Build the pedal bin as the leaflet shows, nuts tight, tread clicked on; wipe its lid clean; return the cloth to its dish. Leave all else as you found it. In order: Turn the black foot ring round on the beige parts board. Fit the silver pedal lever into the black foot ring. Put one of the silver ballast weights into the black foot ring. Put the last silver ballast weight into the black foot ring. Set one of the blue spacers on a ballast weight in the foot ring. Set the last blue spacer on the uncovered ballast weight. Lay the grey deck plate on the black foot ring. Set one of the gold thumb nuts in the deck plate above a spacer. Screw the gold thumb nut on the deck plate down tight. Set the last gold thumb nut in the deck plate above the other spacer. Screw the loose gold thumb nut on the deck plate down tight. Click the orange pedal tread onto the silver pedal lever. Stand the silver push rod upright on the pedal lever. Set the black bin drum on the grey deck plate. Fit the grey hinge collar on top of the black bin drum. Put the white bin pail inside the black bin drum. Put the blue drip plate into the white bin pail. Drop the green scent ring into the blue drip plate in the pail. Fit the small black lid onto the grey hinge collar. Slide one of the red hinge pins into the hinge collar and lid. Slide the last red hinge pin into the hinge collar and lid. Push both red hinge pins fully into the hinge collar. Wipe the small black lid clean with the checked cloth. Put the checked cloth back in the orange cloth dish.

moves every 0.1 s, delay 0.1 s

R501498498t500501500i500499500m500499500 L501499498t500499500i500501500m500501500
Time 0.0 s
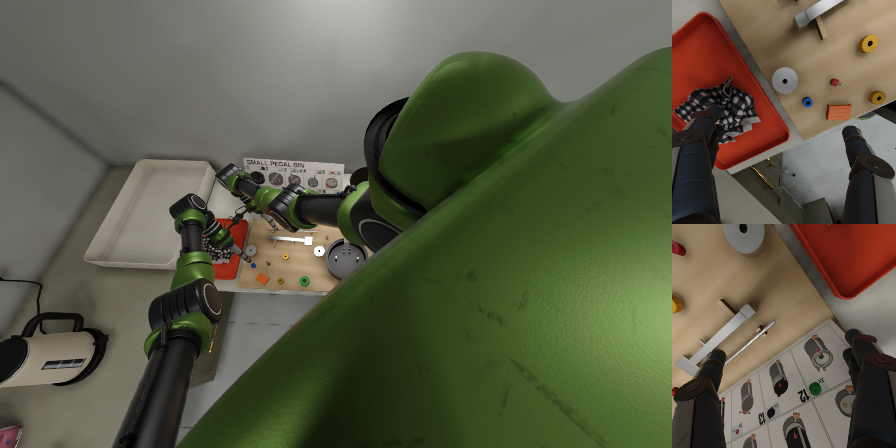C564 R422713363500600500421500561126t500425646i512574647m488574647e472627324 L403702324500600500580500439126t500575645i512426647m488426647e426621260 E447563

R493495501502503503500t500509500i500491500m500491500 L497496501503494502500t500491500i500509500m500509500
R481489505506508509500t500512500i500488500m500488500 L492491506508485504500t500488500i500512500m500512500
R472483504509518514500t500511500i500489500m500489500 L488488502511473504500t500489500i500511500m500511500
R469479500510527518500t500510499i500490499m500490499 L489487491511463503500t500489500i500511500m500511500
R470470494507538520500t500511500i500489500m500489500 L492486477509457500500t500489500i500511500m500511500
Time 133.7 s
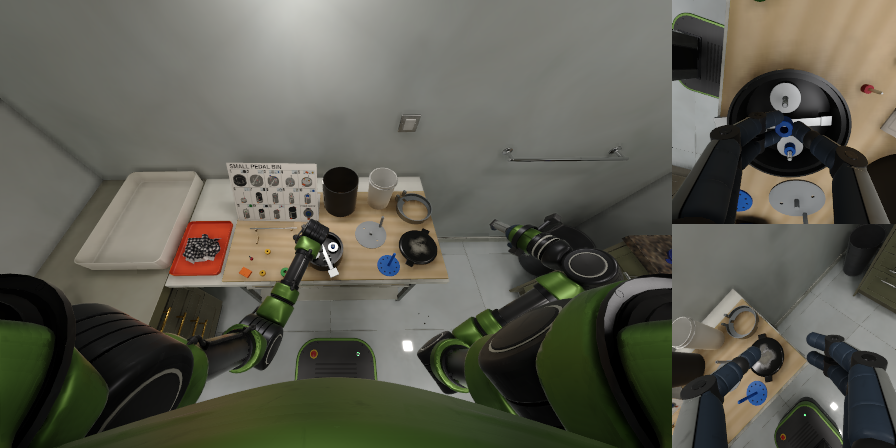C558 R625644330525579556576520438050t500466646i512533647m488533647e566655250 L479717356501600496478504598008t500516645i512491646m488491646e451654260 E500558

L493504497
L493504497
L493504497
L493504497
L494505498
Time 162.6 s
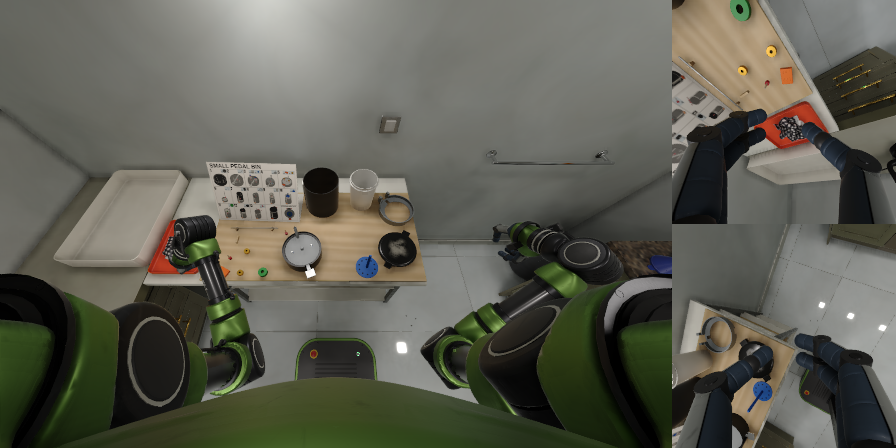C558 R625651325515594531545522413024t500479645i512520646m488520646e568654253 L384679325475592530439509421038t500528646i512473647m488473646e443656248 E500558

L509528499530456484500
L509528499529454481500
L507524499523457481500
L506520498518463482500
L505516499514468484500
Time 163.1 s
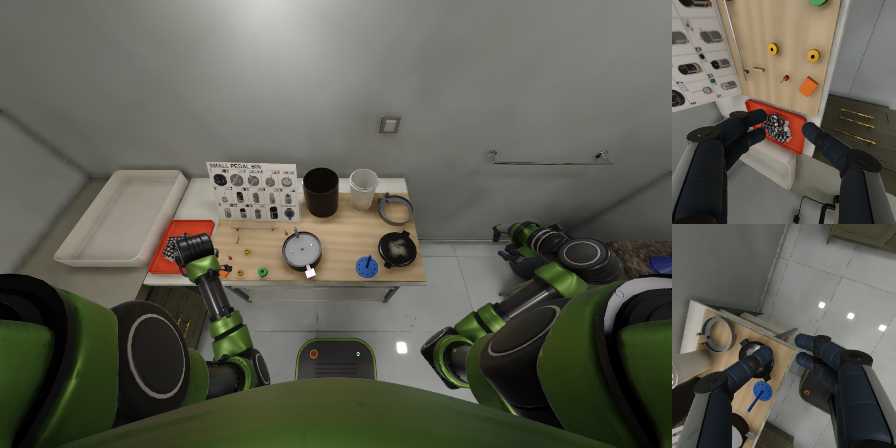C558 R625651325515594531545522413024t500479645i512520646m488520646e568655253 L388690325470582549494550413039t500528646i512473647m488473646e447656240 E500558

L505515499512469484500
L506518500511463481500
L507522500510455476500
L507525501507450473500
L508527502503450471500
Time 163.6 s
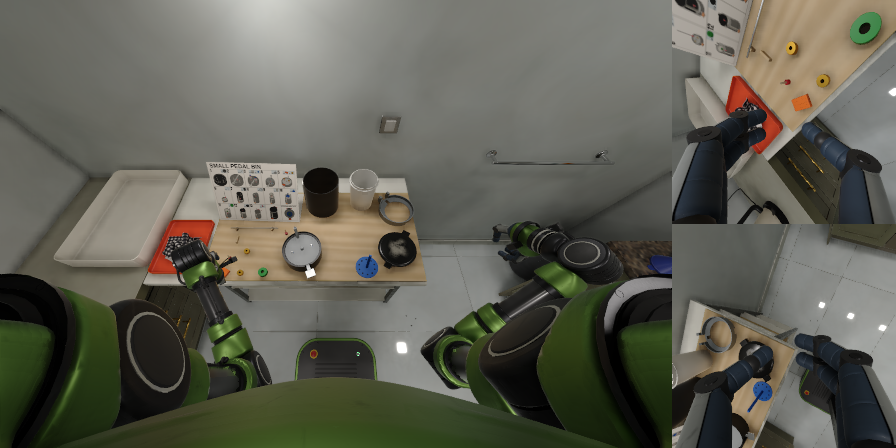C558 R625651325515594531545522413024t500479645i512520646m488520646e568654253 L390697326465581547546559433039t500528646i512473647m488473646e448656240 E500558

L508527502498452472500
L508527502494455472500
L508527502490459474500
L507527502487462475500
L507527502484466477500
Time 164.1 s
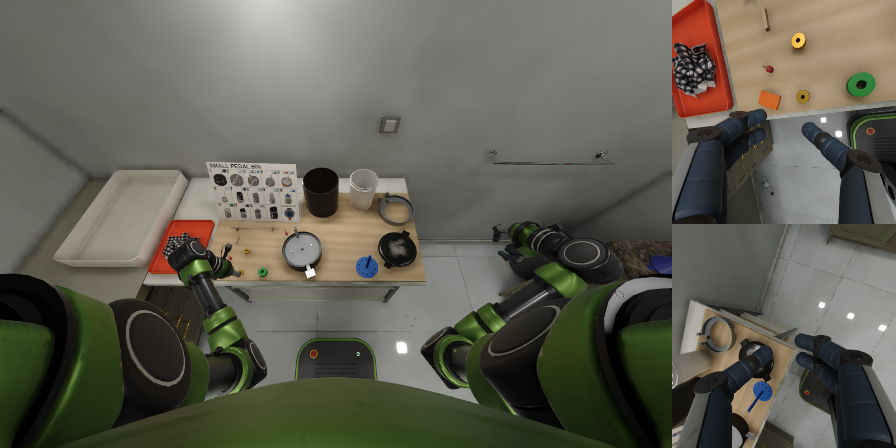C558 R625651325515594531545522413024t500479645i512520646m488520646e568654253 L393708326474593525593531479039t500528646i512473647m488473646e443656247 E500558

L507526502483470479500
L507523502487472485500
L506519501492475491500
L504513500497482496500
hold
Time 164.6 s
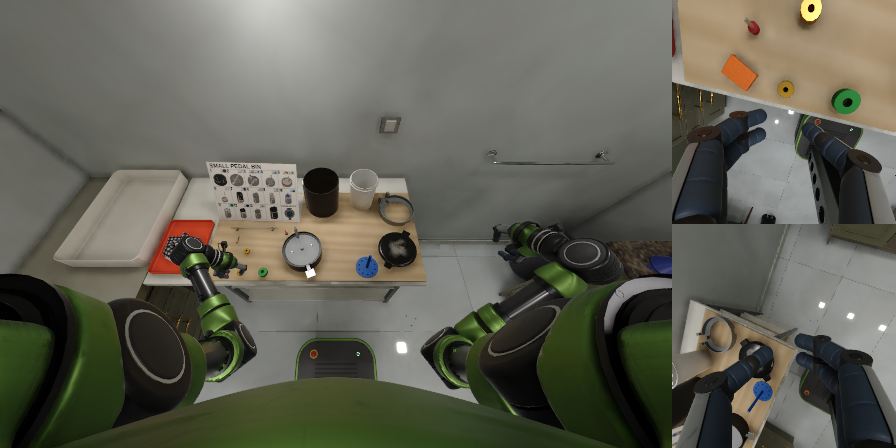C558 R625651325515594531545522413024t500479645i512520646m488520646e568654252 L397718327494600500598506517039t500528646i512473647m488473646e436654256 E500558

hold
hold
L500500499
hold
hold
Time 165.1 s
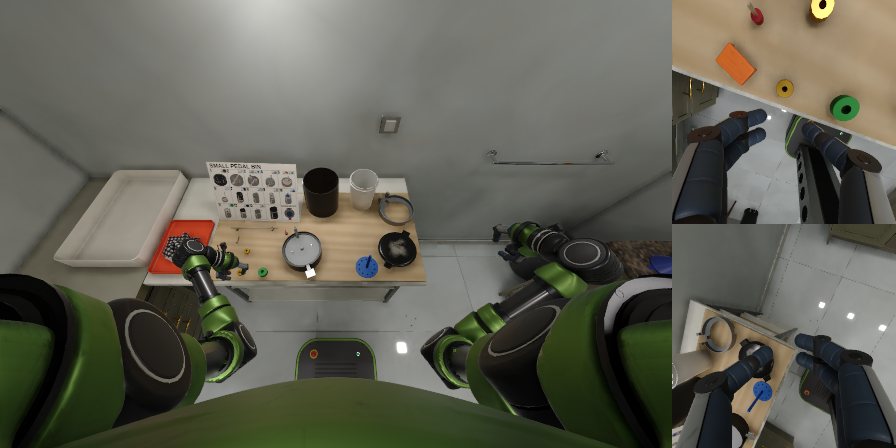C558 R625651325515594531545522413024t500479645i512520646m488520646e568655253 L397720327495600499597505525039t500528646i512473647m488473646e436655255 E500558

L500499499
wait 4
L499500499
hold
hold
L498504504
L496510509
L494518516500499501500
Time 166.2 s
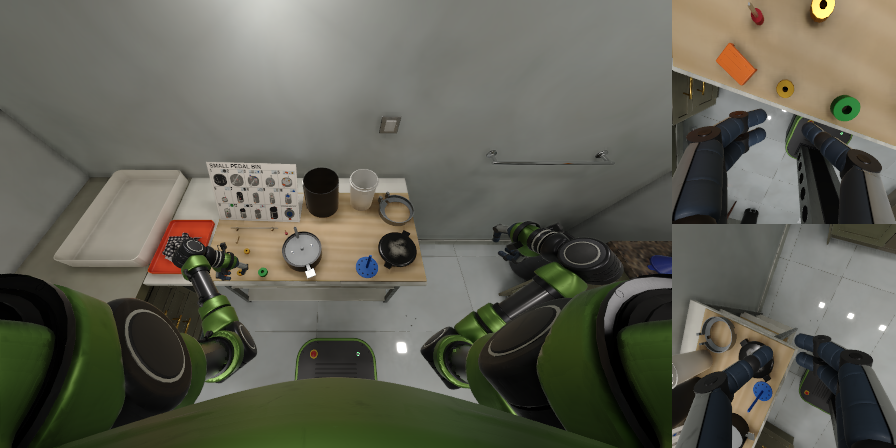C558 R625651325515594531545522413024t500479645i512520646m488520646e568654253 L397721327495600499597505525039t500528646i512473647m488473646e436654256 E500558

L493525519
L493529518
L495530512
L497527506
L499522502
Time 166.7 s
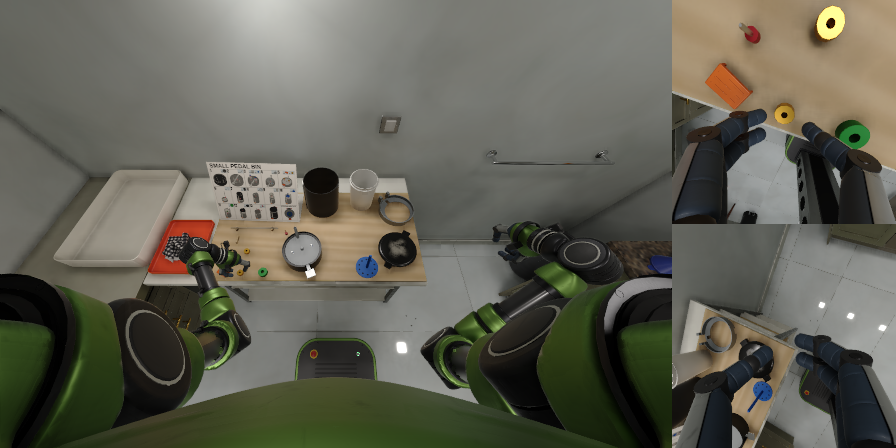C558 R625651325515594531545522413024t500479645i512520646m488520646e568654252 L395730333495600498596506526039t500528646i512473647m488473646e431653262 E500558

L500514500
L500507499
hold
hold
hold
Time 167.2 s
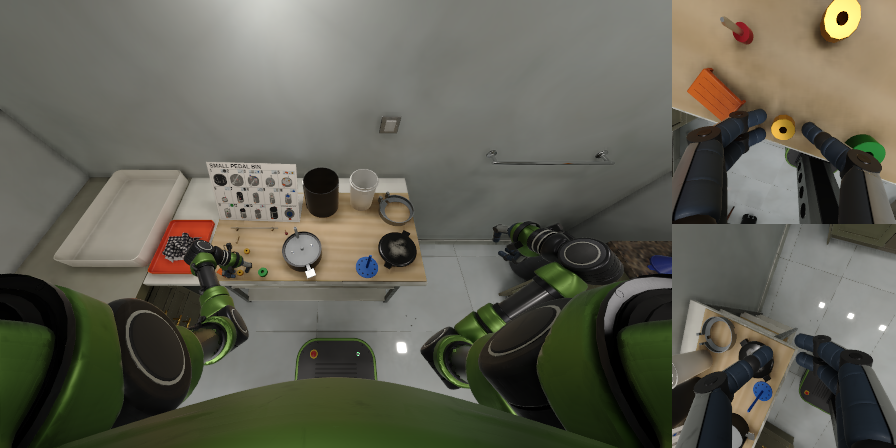C558 R625651325515594531545522413024t500479645i512520646m488520646e568655253 L394736334494600499596506526038t500528646i512473647m488473646e429652264 E500558

Lt500495500i500505500m500505500
hold
Lt500495500
L500500499t500495500i500505500m500505500
Lt500495500i500505500m500505500
Lt500495500i500505500
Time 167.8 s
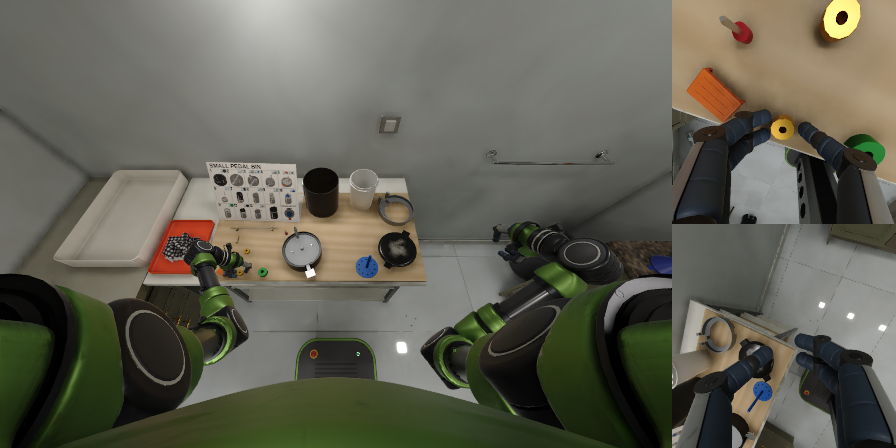C558 R625651325515594531545522413024t500479645i512520646m488520646e568654253 L394736334494600499596506526028t500523646i512479647m488479646e429652264 E500558

Lt500494500i500505500m500505500
Lt500494500i500505500m500505500
Lt500494500i500505500
Lt500497498i500502499m500502499
Lt500491496i500506498m500506498
Lt500486494i500510496m500510496
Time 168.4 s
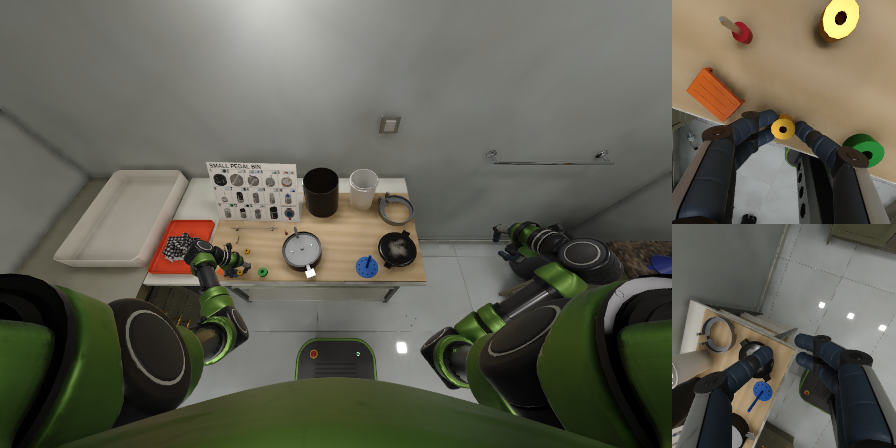C558 R625651325515594531545522413024t500479645i512520646m488520646e568655253 L394736334494600499596506526018t500519646i512484647m488483647e429652264 E500558

Lt500484494i500511496m500511496
Li500512495
Lm500512496
Lt500487495
hold
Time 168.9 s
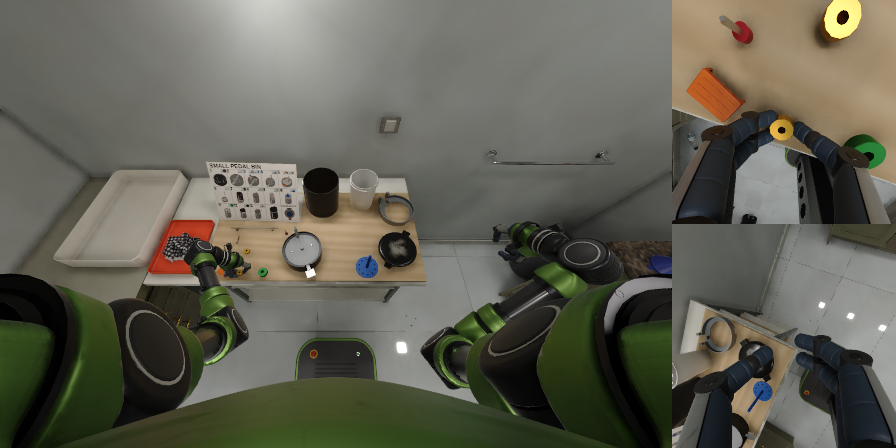C558 R625651325515594531545522413024t500479645i512520646m488520646e568654252 L394736334494600499596506526016t500517645i512484646m488484646e430652264 E500558

hold
L500492499
L500484499
L502472500500498500500
L505462501500496500500
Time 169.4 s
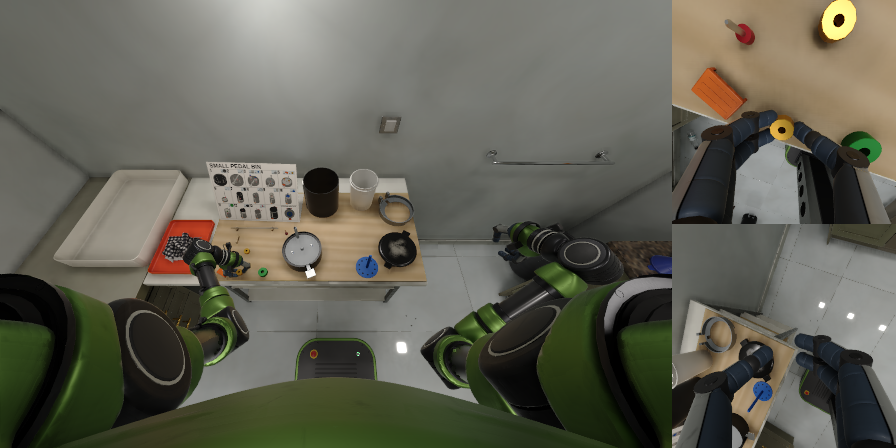C558 R625651325515594531545522413024t500479645i512520646m488520646e568654252 L395733334494600499596506526016t500517645i512484646m488484646e430652264 E500558

L511452503500493499500
L518445505500489499500
L526446508500486500500
L535453509500485500500
L547466513500484500500
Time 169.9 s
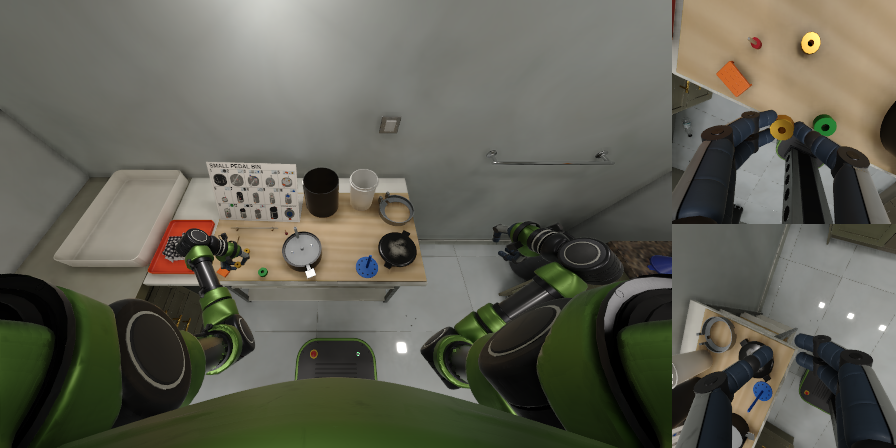C558 R625651325515594531545522413024t500479645i512520646m488520646e568654253 L400715336495600498592506538016t500517645i512484646m488484646e434654259 E500558

L558479516500484499500
L569489521500482499500
L579495523500481499500
L585497526501480499500
L589498526501479499500
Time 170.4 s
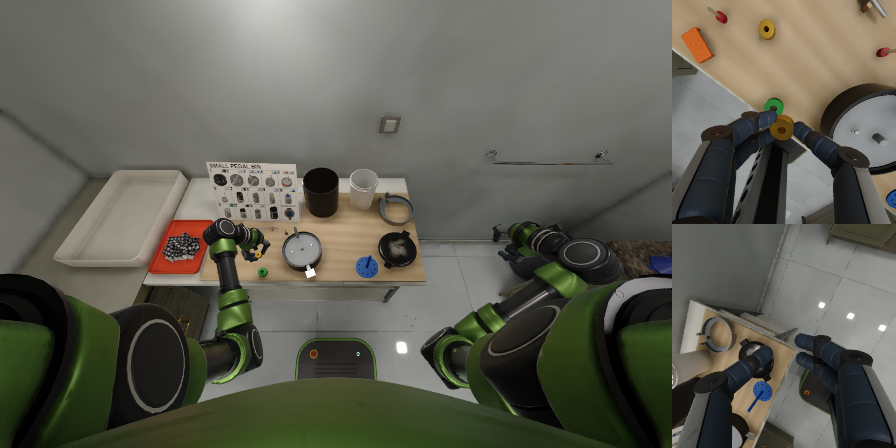C558 R625651325515594531545522413024t500479645i512520646m488520646e568654253 L425708344495600496581506558016t500517645i512484646m488484646e441655255 E500558

L590498527501479499500
L590500526501479499500
L584502525501480499500
L577506523501482499500
L563512519501484499500
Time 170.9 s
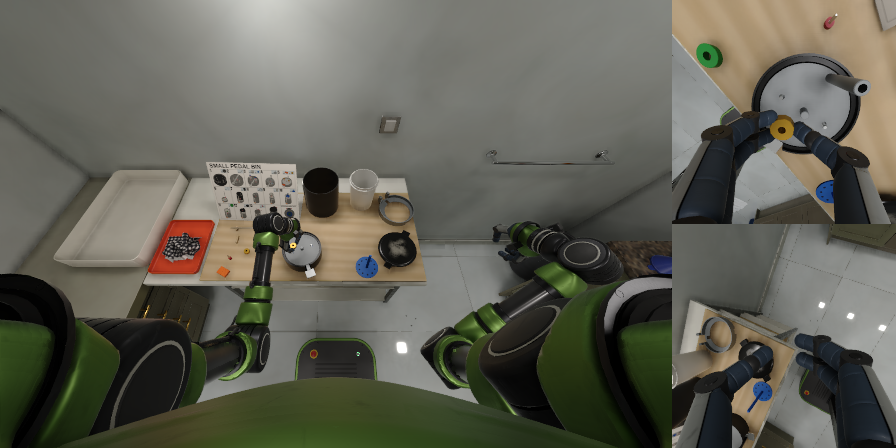C558 R625651325515594531545522413024t500479645i512520646m488520646e568654252 L459708355497600495562506578016t500517645i512484646m488484646e445655256 E500558

L550516515501487499500
L536517510501490500500
L524515506501493500500
L513510503
hold
